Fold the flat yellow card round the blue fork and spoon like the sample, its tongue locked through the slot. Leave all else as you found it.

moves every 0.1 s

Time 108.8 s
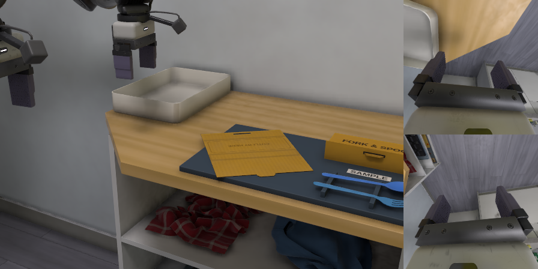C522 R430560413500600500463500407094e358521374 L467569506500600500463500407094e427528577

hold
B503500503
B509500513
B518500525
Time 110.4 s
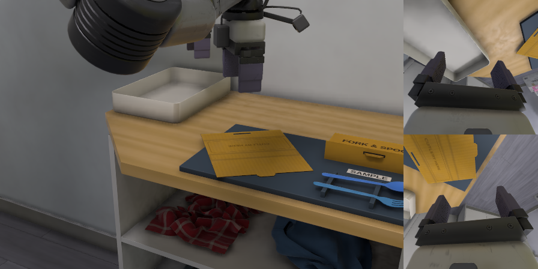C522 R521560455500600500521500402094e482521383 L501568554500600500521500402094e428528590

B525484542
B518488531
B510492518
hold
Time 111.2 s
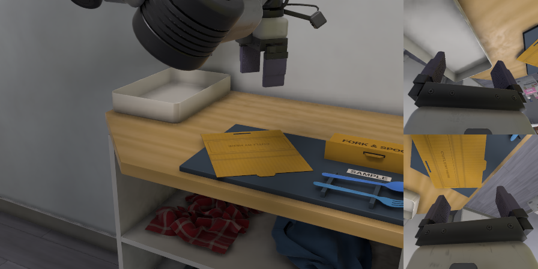C522 R531560464500600500530500405094e500521388 L501569560500600500530500405094e425528589

hold
hold
R499504503503501501460 L502502493500501500460
R498510505506502501460 L504506484500502500460
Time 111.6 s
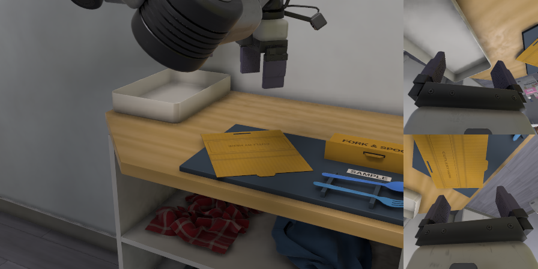C522 R531562465499600503529503404094e500521388 L502569558500600500529500404094e426528589

R496519509509503502460 L508511468501503500460
R495527513511504503500 L511515456501504500500
R494530515512504503500 L513517450501505500460
R494530515513504502500 L512518450501504500460
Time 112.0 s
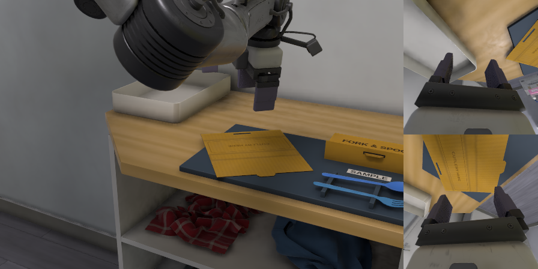C522 R530572469496598517524517405087e494527389 L506575542500600501524501403067e433533578

R494530515513504502460 L512518450501504500460
R494529515513504503460 L513518451501504500460
R495529515513504503460 L513518452501505500460
R496529515512504502460 L512520454500505500460
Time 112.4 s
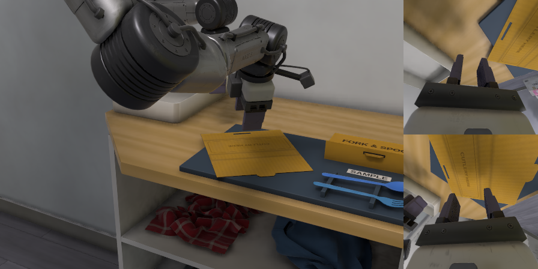C522 R527586477493592538516539409047e487534390 L512584518499600503517503401027e443537562

R496526514510504502460 L509526464500503500500
R497522511507503501460 L505530477500502500500
R499516508504501501467 L502525489
R499510505501500500500 L501516496
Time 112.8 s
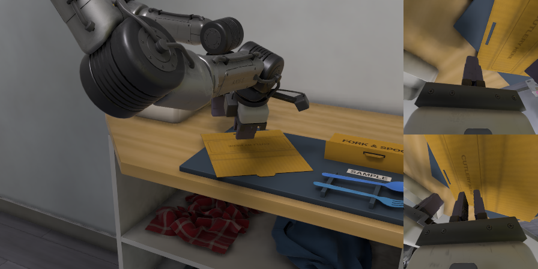C522 R526595481493588547513547413011e483538394 L514595508499600503514503401000e446539551

L501508500
R500501501
hold
hold
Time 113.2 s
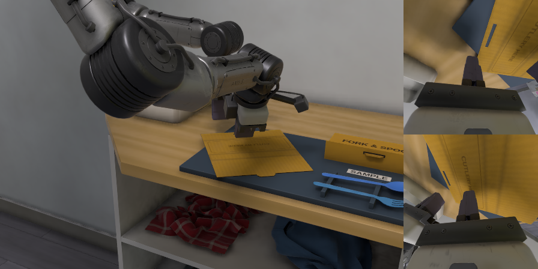C522 R526596481494588546513547413000e483538395 L514597508499600503514503401000e446539550

R501506503 L502506500
R501513506 L504512500
R501517507 L504516500
R500517507 L503517500
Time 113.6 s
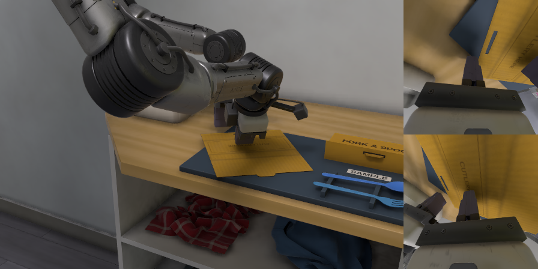C522 R526601484493588546513547413000e482540398 L516602509499600503514503401000e447539548

R500513505 L501513500
R500508503 L500508500
R500505501
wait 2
R499505500 L500501498
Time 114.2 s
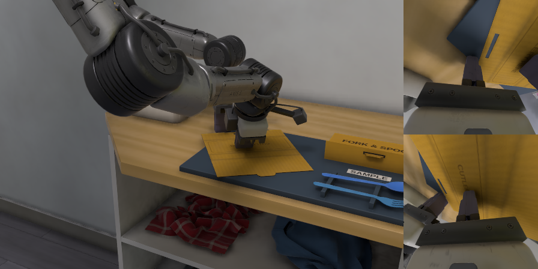C522 R526603485493588547513547413000e482540401 L516605508499600503514503401000e447539547

L500500497e503498500
L501500495
L501500496
L500498498
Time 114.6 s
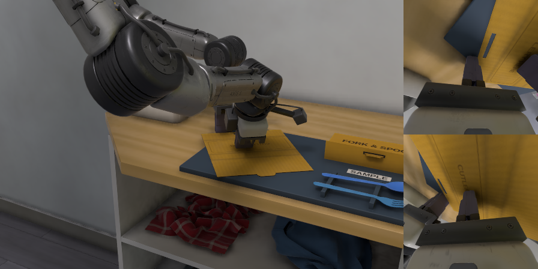C522 R526603485493588547513547413000e482540401 L516605507499600503514503401000e448539546

L500496498
L500492497500500500500
L500490496
L500488495499500499500
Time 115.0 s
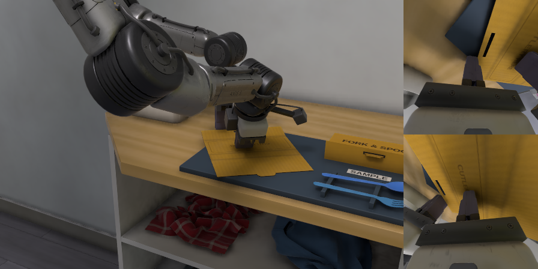C522 R526603485493588547513547413000e482540401 L516602507499600504514504401000e448539547

L500488493497500499500
L501488489494500499500
L501490487491500499500
L502494484488500498500
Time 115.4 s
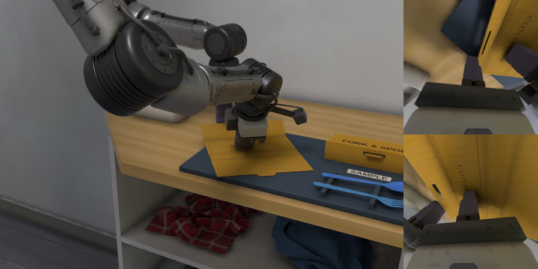C522 R526603485493588546513547413000e482540401 L517598504501600499515499401000e447539548

L502498482486500498500
L502501482485500498500
L502503484484500498500
L501504486485500498500
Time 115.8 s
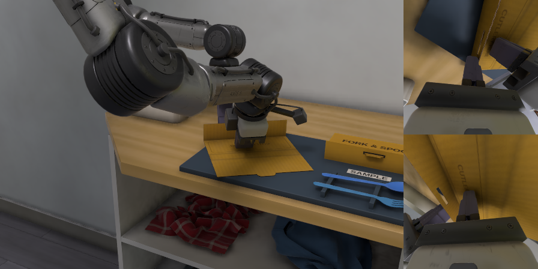C522 R526603485493588547513547413000e482540401 L518597497504597475514475404000e445541547

L501504489486500498500
L500504492490500498500
L500503496494500499500
hold
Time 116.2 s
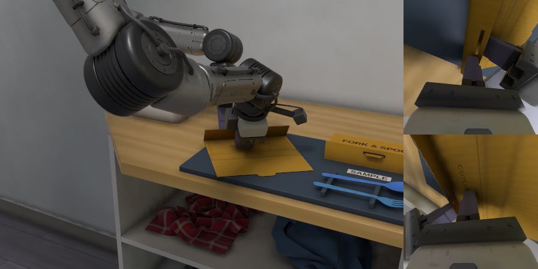C522 R526603485493588547513547413000e482540401 L518598493506592460513460409000e442542546

hold
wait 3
L499501500
hold
hold
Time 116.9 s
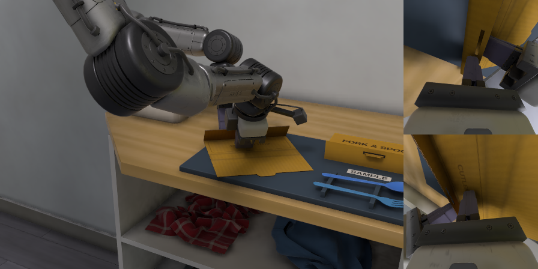C522 R526603485493588547513547413000e482540401 L518598493506591460513460409000e442542546

L499499504
L498496509
L497492515503500500500
R499503499 L496489520505500500500
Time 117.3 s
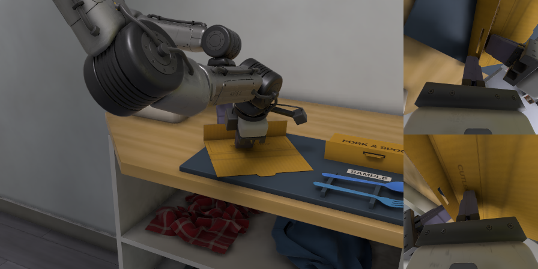C522 R526603485493588547513547413000e482540401 L517596498506593463513462408000e441542549

R500495496 L495486523
R501485491499501500500 L493485524499500500500
R504470485497504501500 L491485522497500500500
R508462479493507501530 L492486520496500500500
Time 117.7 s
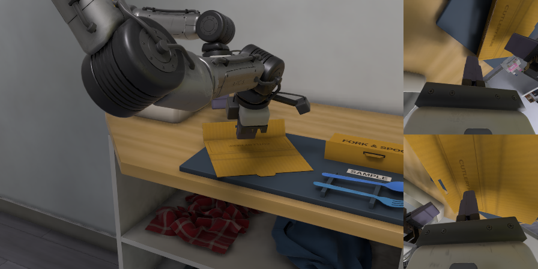C522 R527594480495590544509544411000e483539396 L514589508506592462513461409000e437542557

R519468473491509501500e514485481 L495489515496500500500
R529481469490511501500e516485487 L497494509497500500500
R536494467490511501500 L499497504
R539502467490511502500
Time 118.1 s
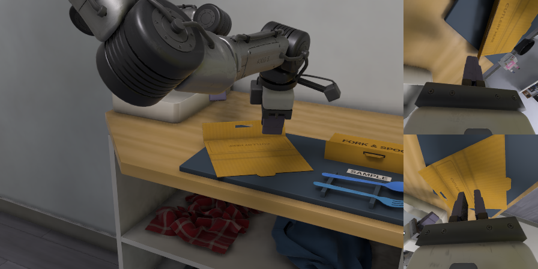C522 R538587468499595532496532405017e489533390 L513587511506591458513458410000e434542562

R539505468490511502500
R540504467490511501500
R539505467489511501500
R538505468489511501500
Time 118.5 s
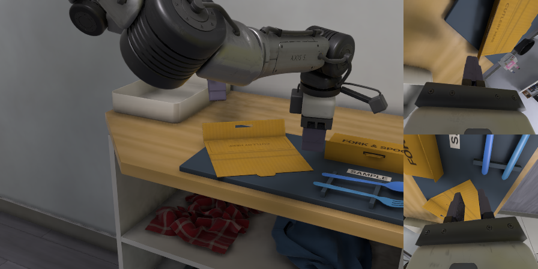C522 R558590452500599515477515404030e495528393 L513587511506591458513458410000e434542562

R534504472490511501500
R530503474490511501500
R521502481491509501500
R512501490494506500500
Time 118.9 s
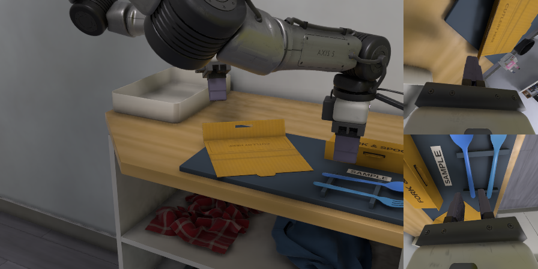C522 R569591442500600502462501407030e502523399 L513587511506591458513458410000e434542562

R505501496497503500500
hold
hold
hold
R505508498
